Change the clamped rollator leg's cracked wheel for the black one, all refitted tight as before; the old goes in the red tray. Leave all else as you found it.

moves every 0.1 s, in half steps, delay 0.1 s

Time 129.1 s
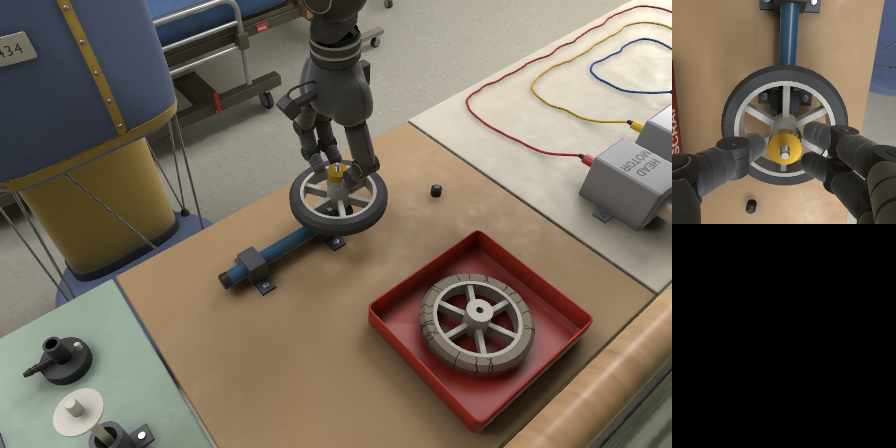C548 R497625387500600500425500566032t500472676i515527678m485527678e404488347

R501498503500392500500
R500496504500392500500
R500496504501392498500e498470545
R501498503501392498500
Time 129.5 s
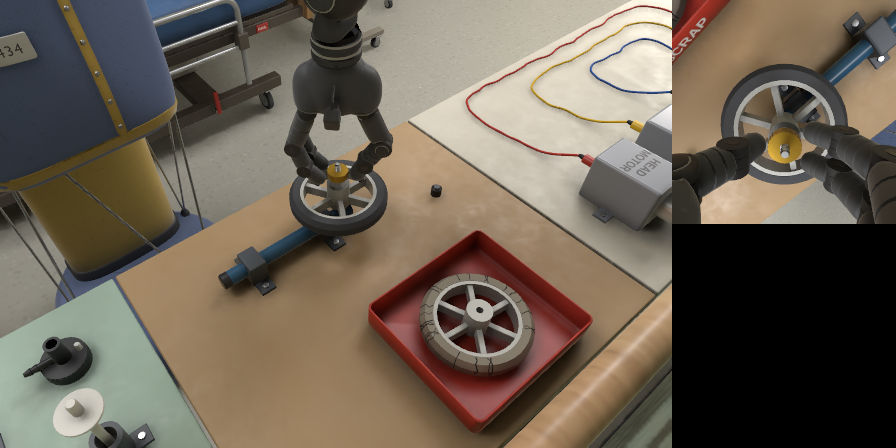C548 R497625388500600500400500493032t500472676i515527678m485527678e403481357

R498498504500392500500
R498498504500392500500e500476550
R501496503501392498500
R499496502501392498500
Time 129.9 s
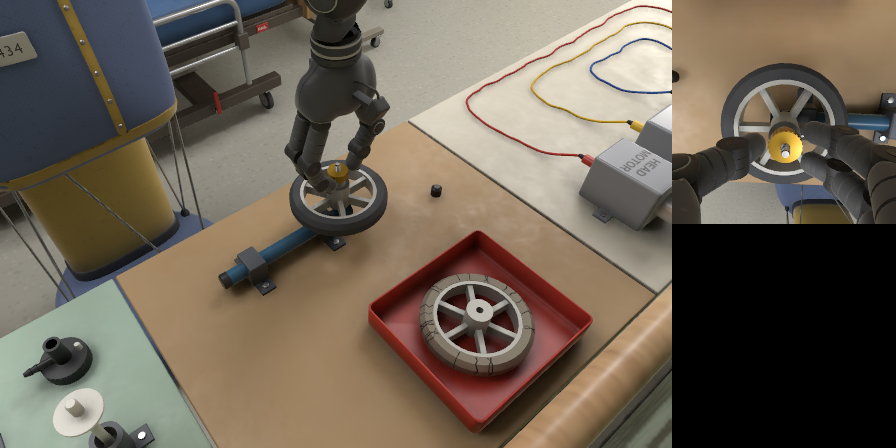C548 R497625388500600500434500425032t500472676i515527678m485527678e402475368

R498498504500394500500e502478554
R499498502500396500500
R498498504500404500500
R499498502501412498500t500502500i500497500m500497500e503494524
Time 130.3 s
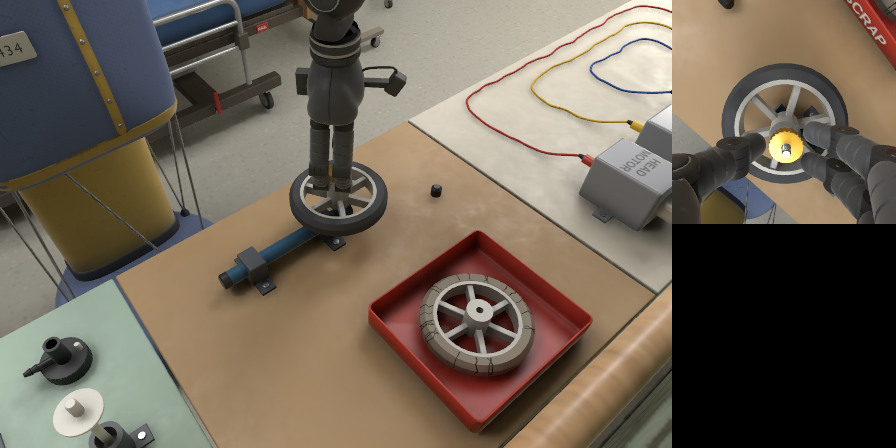C548 R497625388499600500503500400032t500472676i515527678m485527678e403470380

R497498501501432498500t500504500i500495500m500495500e500502500
R497498501500452500500e501508478
R499498502500470500500t500504500i500496500m500496500e503510474
R501498503500484500500t500501500i500499500m500499500e504510477
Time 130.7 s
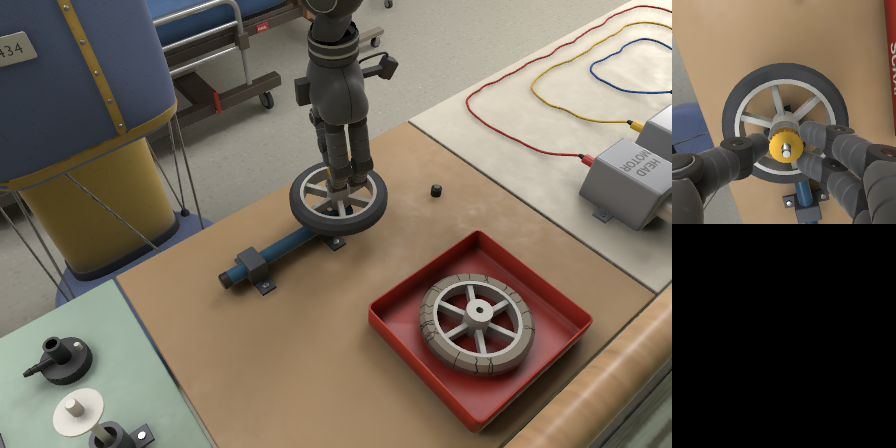C548 R497625388500600500541500409024t500476676i515522678m485522678e402470378

R499498502500494500500t500507498i500495498m500495498
R499498502t500512496i500491497m500491497
Rt500510497i500492498m500492498
Rt500511496i500492497m500492497
Ri500492497m500492497
Rt500513495i500490497m500490497
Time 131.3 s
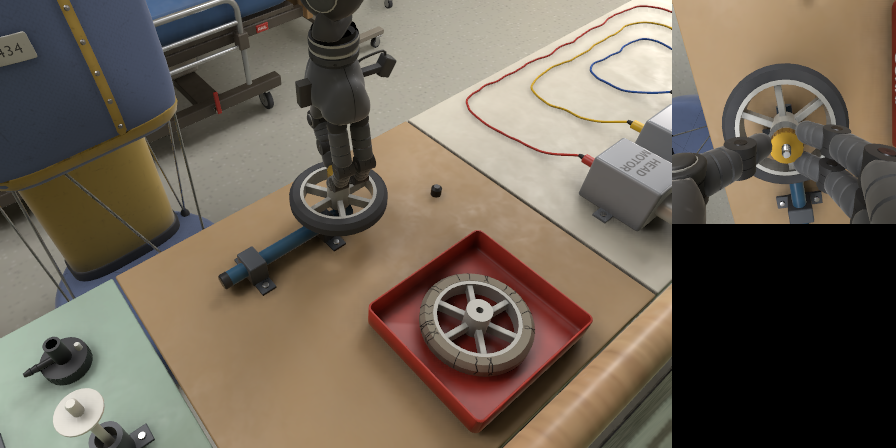C548 R496625388500600500543500410019t500478676i515519677m485519677e402471376

hold
R499496502
Rt500514495i500490497m500490497
hold
Rt500515494i500489496m500489496
hold
R499498502500508500500t500524490i500482493m500482493e503510479
R499498502500526500500t500535481i500472487m500472487e504524443
R500498500500550500500t500537479i500470486m500471486e503542411
R500498500500576500500t500538477i500468484m500470485
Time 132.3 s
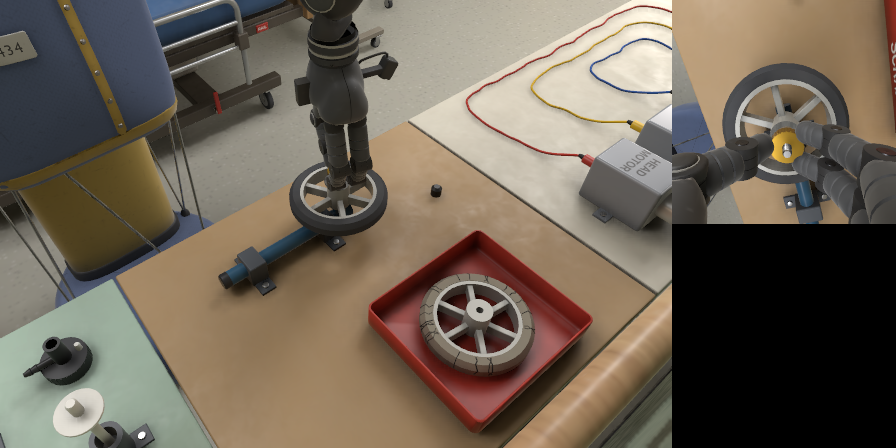C548 R496625388500600500526500403016t500480675i515519677m485517677e402475366

R500498500500594500500m500471486
R502498501499602502500t500539477
R501496498499606502500
R501498498500608500500
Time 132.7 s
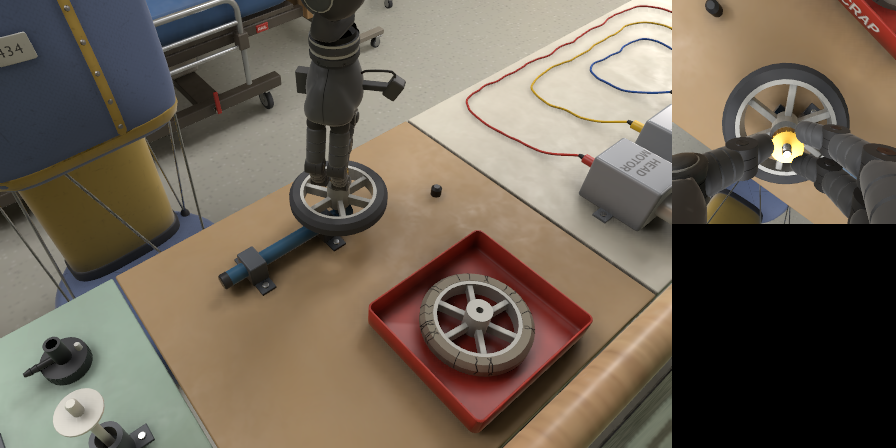C548 R497625388500600500456500410016t500480675i515519677m485517676e403482355

R499498497500610500500
R499498497499610502500e509536459
R498498499499610502500
R496498498499606502500
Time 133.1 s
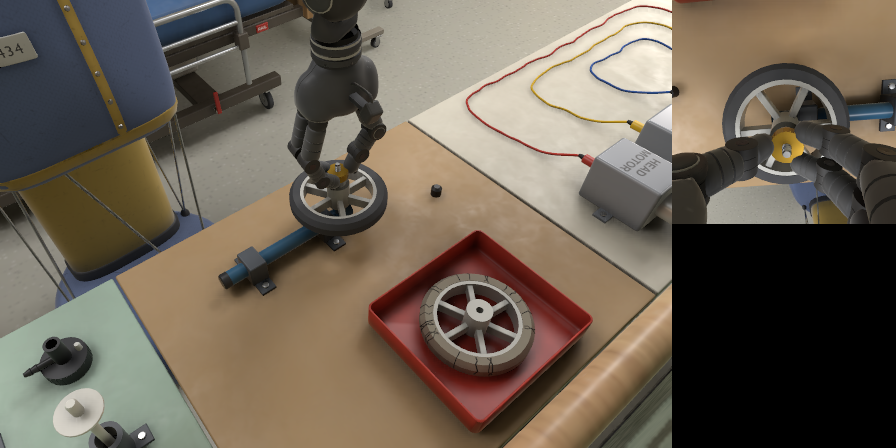C548 R497625388500600500405500468016t500480675i515519677m485517676e404490345

R496498498500604500500e507536463
R496498498499604502500
R496498500497604501500
R496498500499604502500
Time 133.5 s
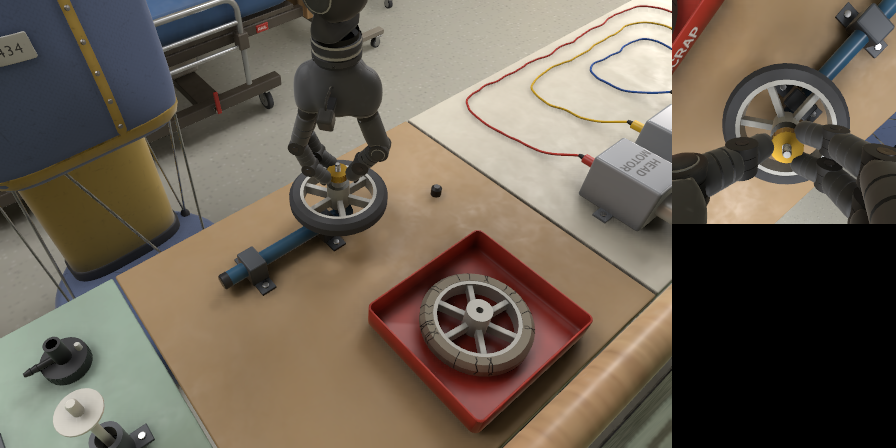C548 R497625387500600500409500541016t500480675i515519677m485517676e406497338

R496498500500604500500e507536470
R493498501500600500500e503522481
R495498502499596502500e503516490
R495498502499590502500
